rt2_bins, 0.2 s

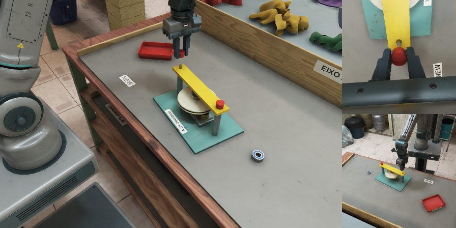R 569 -67 201, 1 0 -100, -96 27 0, 23. Base. Camera 15 -579 661, 50 51 -70, 71 -70 0

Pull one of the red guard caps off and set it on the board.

0 129 116 143 128 128 128 255 128 128 128
